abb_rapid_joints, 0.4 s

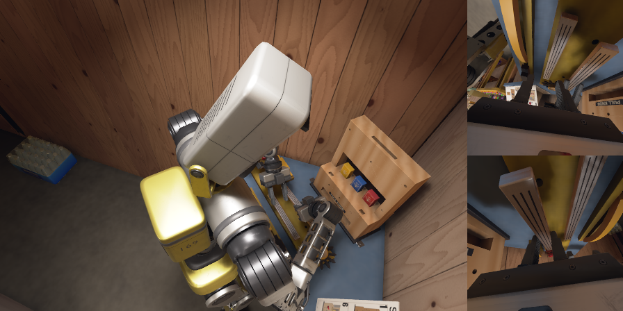R joints 11 10 -27 100 44 -85 -59, 382 -6 55, 4 59 -81, -100 -1 -6, 22. L joints 7 24 -28 114 61 -86 -53, 312 42 85, -10 -65 -76, 99 -8 -6, 44. Torso joints 474. Base. Camera -68 -329 1018, 27 55 -79, 89 -45 -1
T_ROB_R: MoveAbsJ [11.4,9.8,-27.4,100.3,44.1,-84.6,-59.3], vmax, fine, tool0;
T_ROB_R: g_MoveTo 22.5;
T_ROB_L: MoveAbsJ [6.7,24.0,-28.3,114.0,61.2,-86.1,-53.3], vmax, fine, tool0;
T_ROB_L: g_MoveTo 43.5;
Set_torso [473.6];
Set_base [0.0,0.0,0.0];

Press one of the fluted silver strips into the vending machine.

T_ROB_R: MoveAbsJ [19.2,14.3,-31.5,106.1,41.3,-92.4,-62.9], vmax, fine, tool0;
T_ROB_R: g_MoveTo 0.0;
T_ROB_L: MoveAbsJ [9.0,23.6,-28.7,110.5,66.6,-90.5,-53.8], vmax, fine, tool0;
Set_base [-0.2,0.0,0.0];
